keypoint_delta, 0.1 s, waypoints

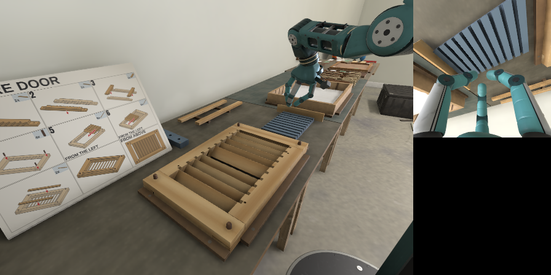R 325 260 753, -18 96 23, -97 -21 14, 21, tips 0 -19 152, 16 9 152, -16 9 152. Base. Camera 357, -1 48 88, 100 2 0

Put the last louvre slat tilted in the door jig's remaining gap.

R531511532523496516513500516t500500500i501501499m500500500 B500500500
